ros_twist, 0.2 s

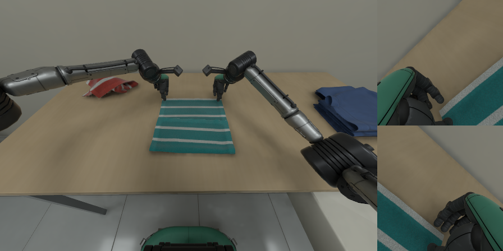R 690 -137 840, 2 1 -100, 100 9 2, 26, tips 15 26 125, 21 68 125, 4 67 125, -13 68 122, -27 70 109. L 695 110 839, 2 0 -100, -99 11 -2, 14, tips 15 -26 124, 15 -67 125, 7 -43 75, -10 -40 66, -22 -39 60. Base. Head 0 35. Camera 189 0 1197, 66 0 -75, 0 -100 0

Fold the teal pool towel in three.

right_twist: {linear: {x: 0.007, y: -0.006, z: -0.054}, angular: {x: -0.01, y: 0.00, z: -0.04}}
right_gripper: {position: 0.026}
right_thumb: {thumb_x: 0.000, thumb_y: 0.000, thumb_z: 0.000}
right_index: {index_x: 0.000, index_y: 0.000, index_z: 0.000}
right_middle: {middle_x: 0.000, middle_y: 0.000, middle_z: 0.000}
right_ring: {ring_x: 0.000, ring_y: 0.000, ring_z: 0.000}
right_little: {little_x: 0.000, little_y: 0.000, little_z: 0.000}
left_twist: {linear: {x: 0.001, y: 0.003, z: -0.056}, angular: {x: -0.02, y: -0.08, z: 0.04}}
left_gripper: {position: 0.014}
left_thumb: {thumb_x: 0.000, thumb_y: 0.000, thumb_z: 0.000}
left_index: {index_x: 0.000, index_y: 0.000, index_z: 0.000}
left_middle: {middle_x: 0.000, middle_y: 0.000, middle_z: 0.000}
left_ring: {ring_x: 0.000, ring_y: 0.000, ring_z: 0.000}
left_little: {little_x: 0.000, little_y: 0.000, little_z: 0.000}
cmd_vel: {linear: {x: 0.000, y: 0.000}, angular: {z: 0.00}}
head: {pan: 0.00, tilt: 0.00}
